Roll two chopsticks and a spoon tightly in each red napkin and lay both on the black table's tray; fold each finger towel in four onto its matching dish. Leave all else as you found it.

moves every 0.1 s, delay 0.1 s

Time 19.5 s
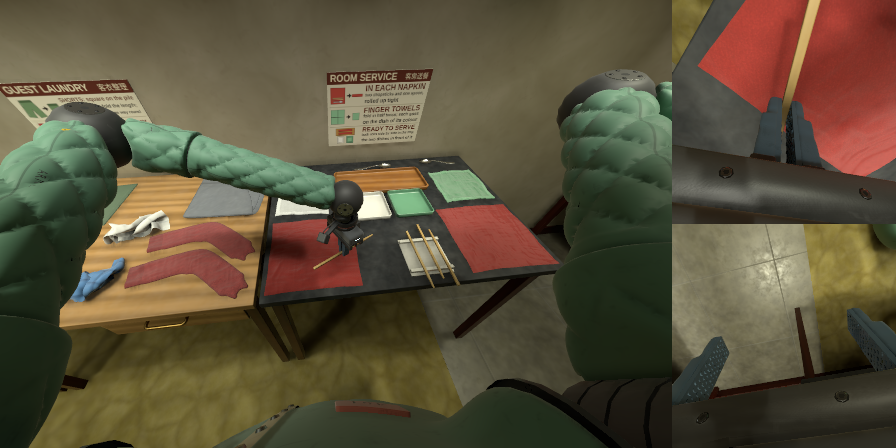C546 R701587258500600500401500488110e627535357 L510642355500600500445500584007e392545349 E493546

L472500492500516500500
L472500492500516500500e478495489
L472500492500516500500
L472501493500516500500
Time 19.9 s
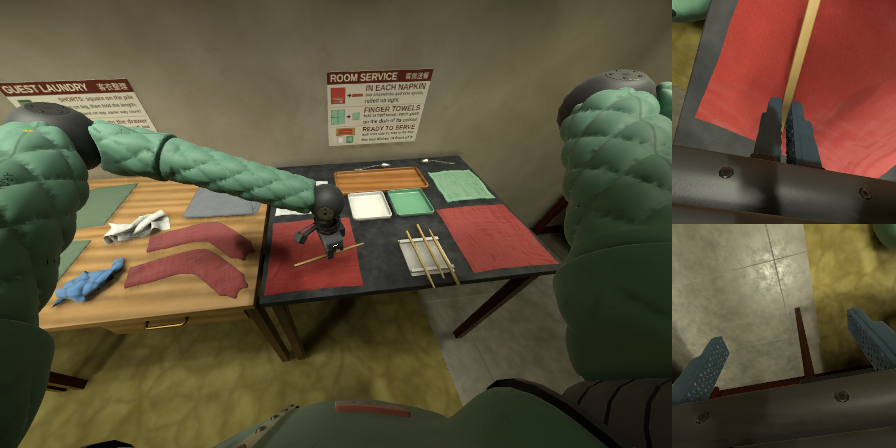C546 R701587258500600500401500488110e628535357 L498642352501600500466500594007e381544344 E493546

L474504493500515500500
L476511494501513501500
L481519495500509501500
L488523498500505500500
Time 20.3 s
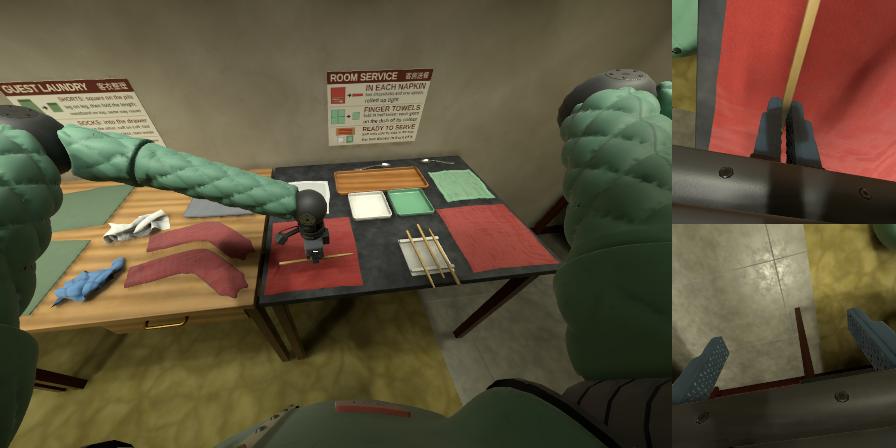C546 R701586258500600500401500488110e628535357 L488646350500600500485500599007e372543339 E493546

L493521499
L495516498500502500500e501511501
L497508498e502503502
hold
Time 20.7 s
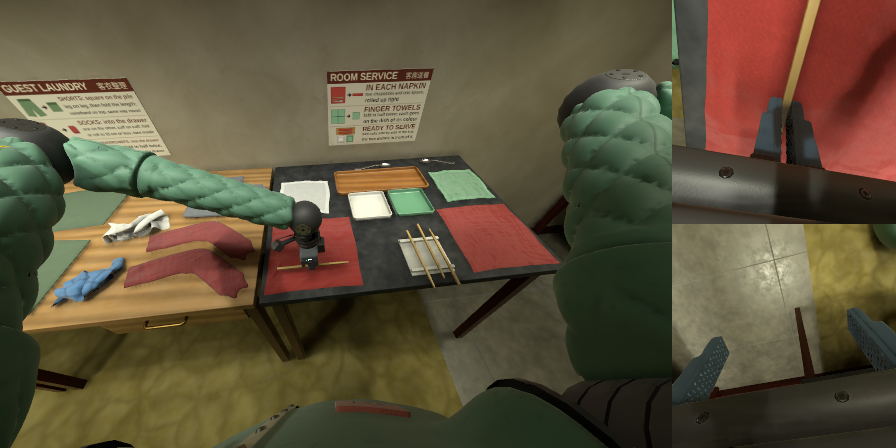C546 R701586258500600500401500488110e628535357 L486653350500600500489500599007e370548338 E493546

hold
hold
hold
L500500499
L500501499
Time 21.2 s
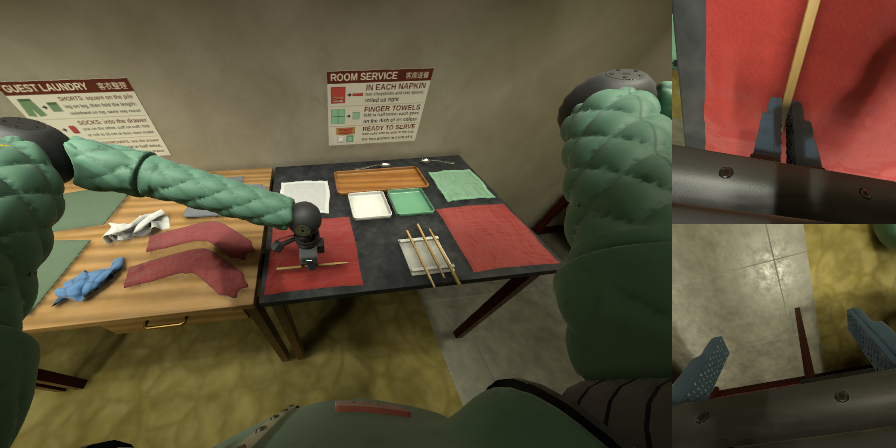C546 R701586258500600500401500488110e628535357 L485654350500600500489500599007e370548338 E493546

L500501499
L499501500
hold
L499501499
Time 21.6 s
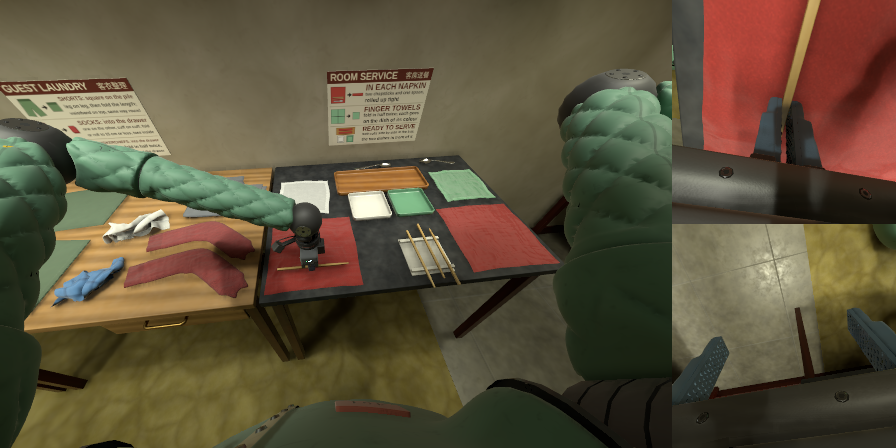C546 R701586258500600500401500488110e628535357 L485655350500600500489500599007e371548338 E493546

L500501499
L500501499
L499501499
L499501499
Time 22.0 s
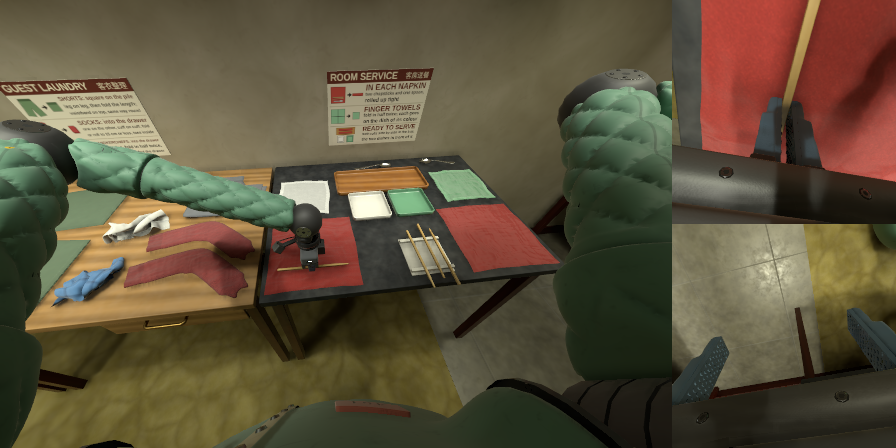C546 R701586258500600500401500488110e628535357 L486655350500600500489500599007e371549339 E493546

L499501499
L500501499
L500501499
L500501499
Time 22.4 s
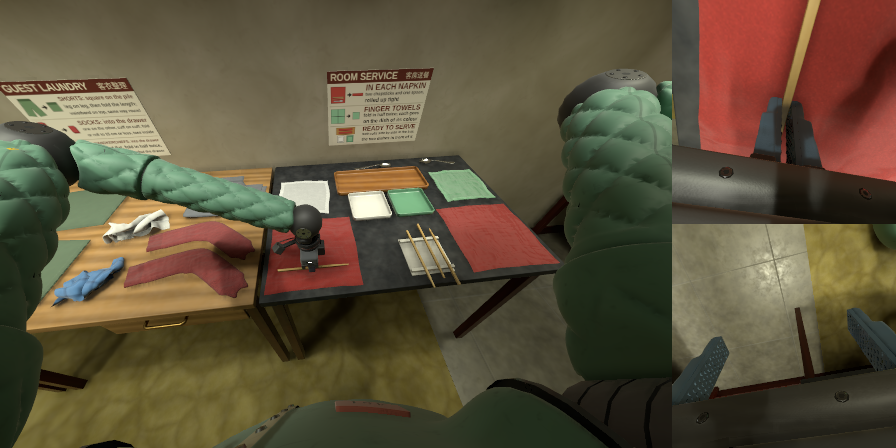C546 R701586258500600500401500488110e628535357 L486657350500600500489500599007e371550339 E493546

L499501499
L499499499
hold
L500499499
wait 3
L499499499501500500503
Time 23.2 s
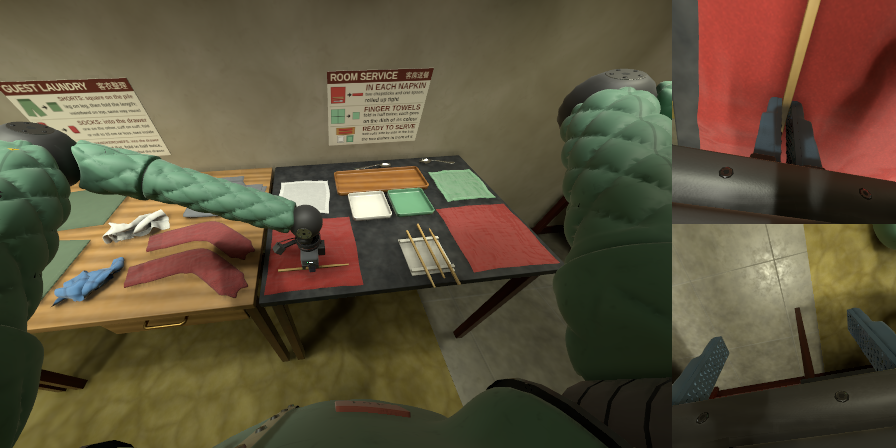C546 R701586258500600500401500488110e628535357 L486657350500600500489500599007e371550339 E493546

hold
L499498499500500500507
hold
L500498499
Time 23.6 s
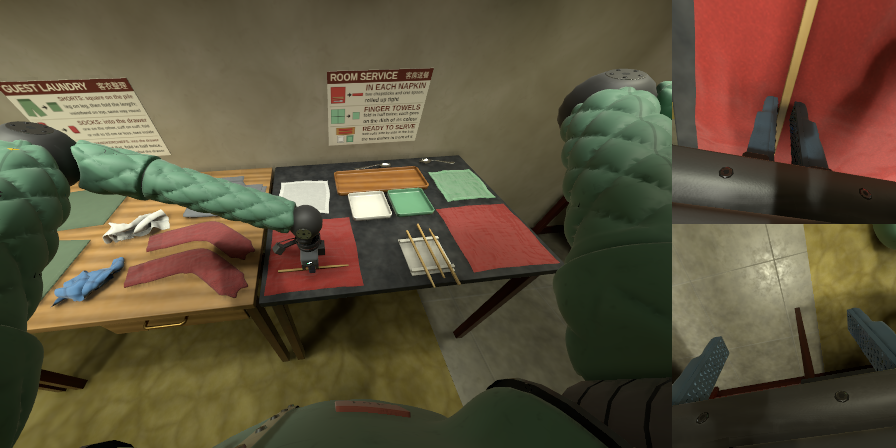C546 R701586258500600500401500488110e628535357 L486656350500600500489500599014e371550339 E493546

hold
hold
L499498499
L499498499500500500503
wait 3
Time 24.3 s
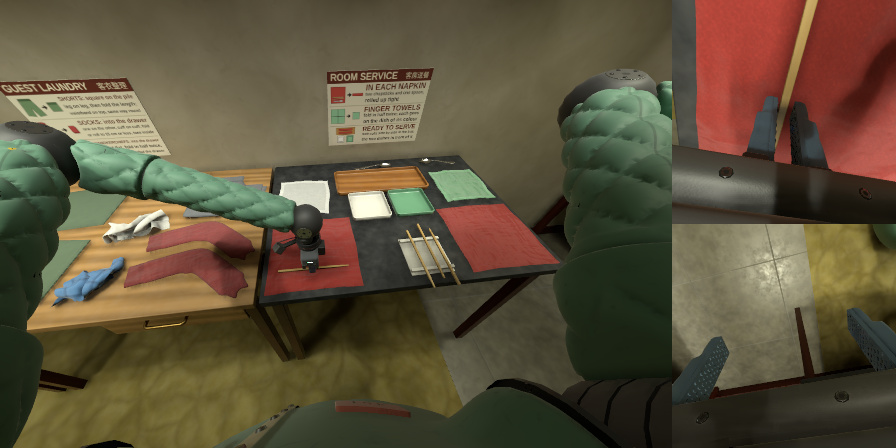C546 R701586258500600500401500488110e628535357 L486656350500600500489500599017e371549339 E493546

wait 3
L499499499
hold
hold
L499494499
L499488499
L499480499
L498474499501500500503
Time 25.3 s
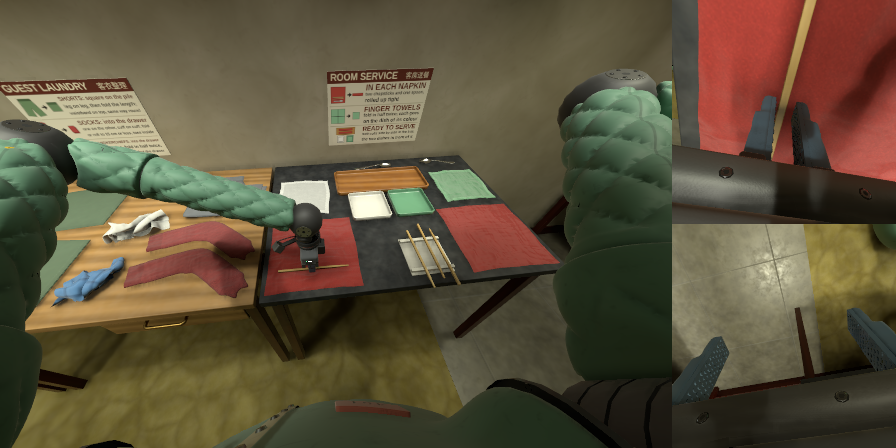C546 R701586258500600500401500488110e628535357 L486654350500600500489500599017e371548338 E493546

L494469499
L488468499500500499503e488481490
L479471501
L471477501
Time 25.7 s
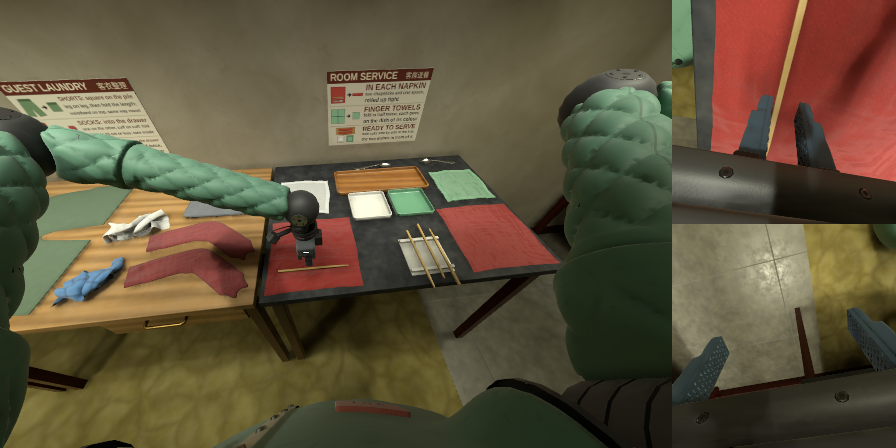C546 R701586258500600500401500488110e628535357 L483643350500600501489499599022e367541335 E493546

L467481501
L466482501500500501505
L468482500e476490478
L468483501e477490477
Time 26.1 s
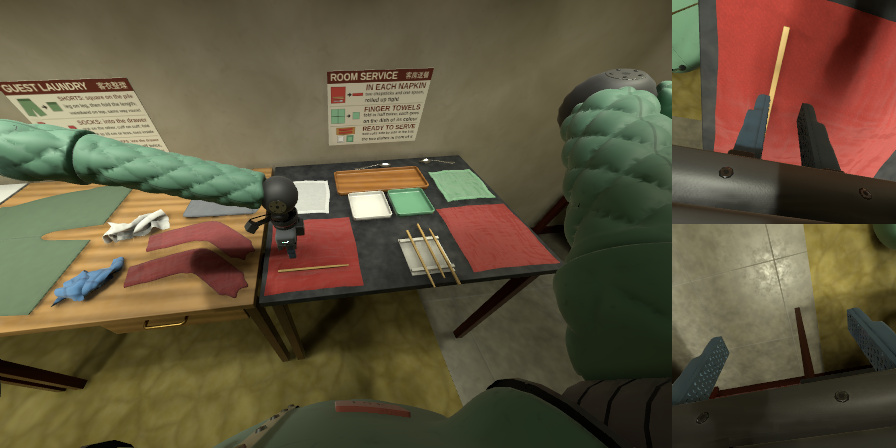C546 R701586258500600500401500488110e628535357 L471634351501600501490499599027e355536326 E493546

L467482502e476491475
L467482501500500500505e476494474
L466482501e477494473
L467483500
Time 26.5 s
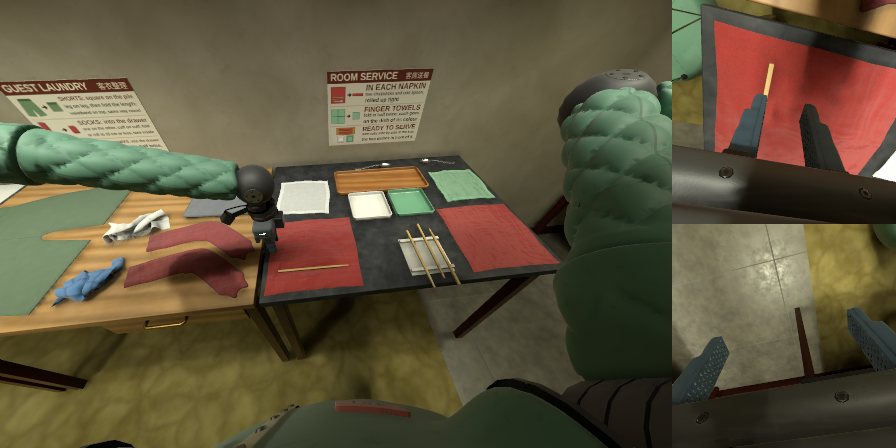C546 R702586258500600500401500488110e628535357 L458628352500600501490499599032e344532314 E493546

L470484500
L475485501500500500503
L481489500
L486492500
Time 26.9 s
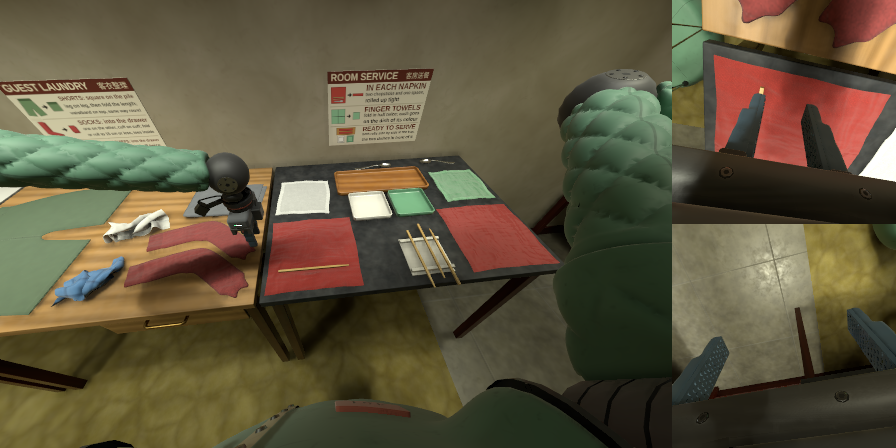C546 R702586258500600500401500488110e628535357 L447621353501600501490499599035e336530303 E493546

L492496500
hold
L499499499
hold
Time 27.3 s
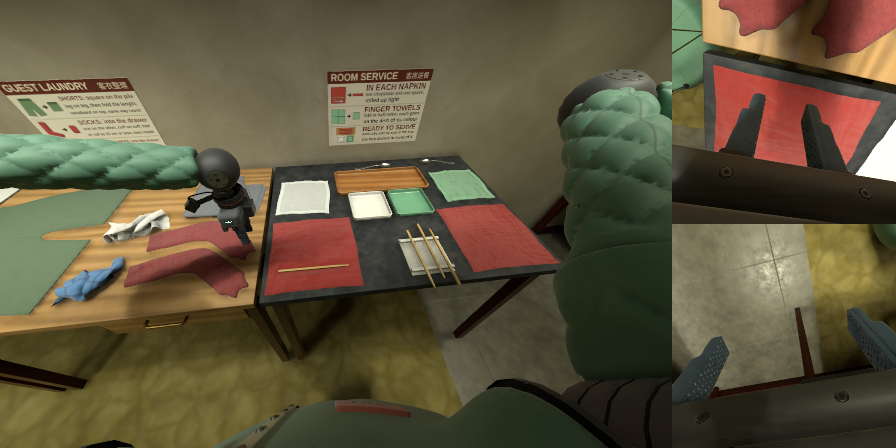C546 R702586259500600500401500488110e628535357 L443620353500600500490500599035e333530300 E493546

hold
R498498499
R496497500499501500500
R494495501498501501500e485502509
R491492503496502501500e481499509
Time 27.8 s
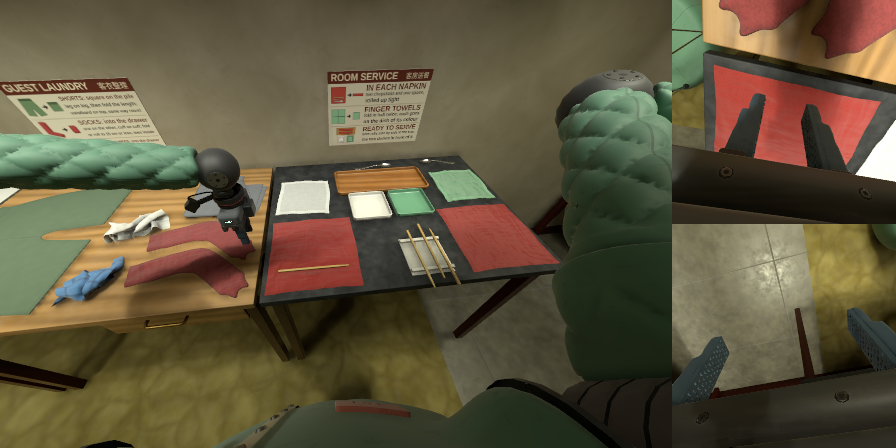C546 R701586259500600499401500489110e628535358 L443620353500600500490500599035e333530300 E493546

R488490504495502502500e477497511
R485488505493503502500e472499513
R483486506492504502500e468498514
R480484506491504501500e463498515
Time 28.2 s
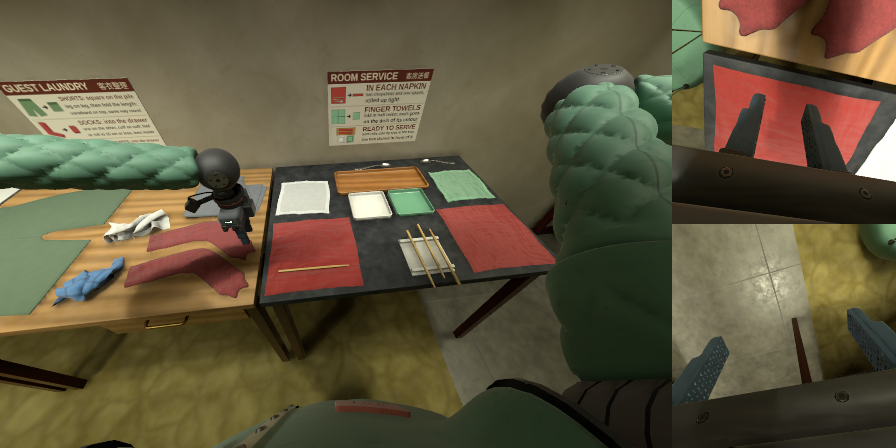C546 R696582261497600491400496493110e621534361 L443620353500600500490500599035e333530300 E493546

R477481506490504501500e460498515
R476479506489505501500e457497515
R474476506488505500500e452496515
R473475506487505499500e449498514
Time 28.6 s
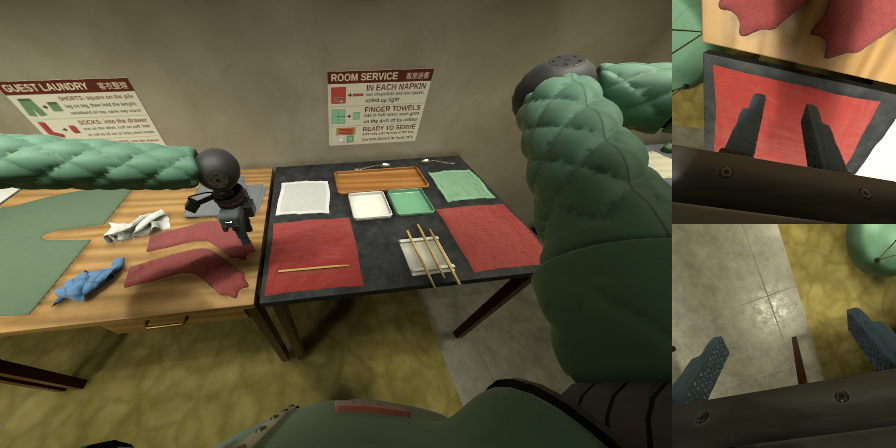C546 R687575264495597477400495500110e608531366 L443620353500600500490500599035e333530299 E493546

R471472505486505499500e446497513
R470470504485505498500e444497511
R470469503485505497500e443497509
R470468503485505496500e442499507
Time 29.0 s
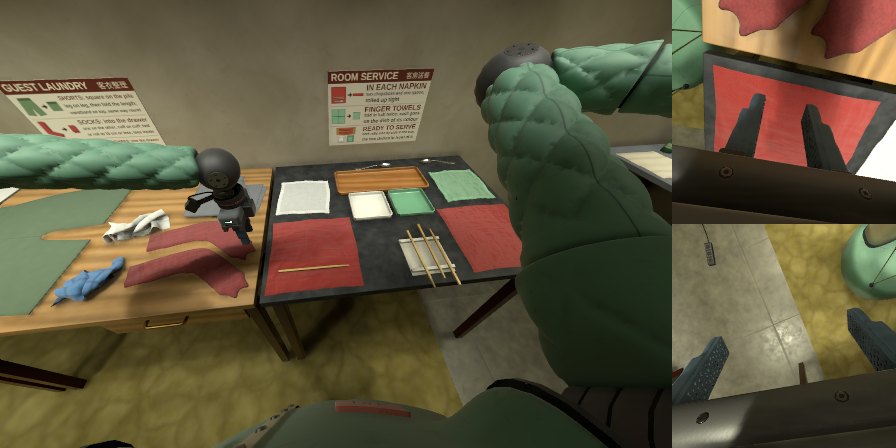C546 R676564267495591458400498508110e589528370 L443620353500600500490500599035e334530299 E493546

R471467502486504495500e441500506
R471467501486503494500e443500502
R472467500486503493500e442499500
R473467500487503493500e444502499
